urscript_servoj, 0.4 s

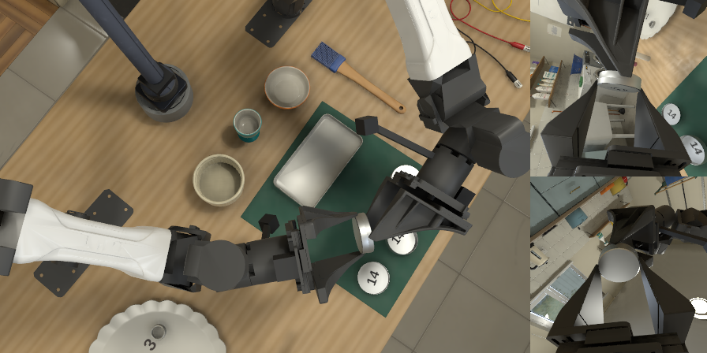R joints 28 -4 142 -52 70 20, 412 -28 198, 66 75 6, -72 61 32, 54. L joints 19 20 99 4 29 71, 427 -5 203, 10 -96 -27, -21 24 -95, 55. Camera 348 -148 879, -12 16 -98, 79 62 0
servoj([0.4917, -0.0785, 2.4862, -0.9006, 1.2184, 0.3520]) # right
rq_move(72) # right
servoj([0.3306, 0.3524, 1.7362, 0.0690, 0.5064, 1.2314]) # left
rq_move(68) # left

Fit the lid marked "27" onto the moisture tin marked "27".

servoj([0.4815, -0.0768, 2.4862, -0.8969, 1.2135, 0.3493]) # right
rq_move(89) # right
servoj([0.3408, 0.3451, 1.7488, 0.0450, 0.5427, 1.2449]) # left
rq_move(84) # left
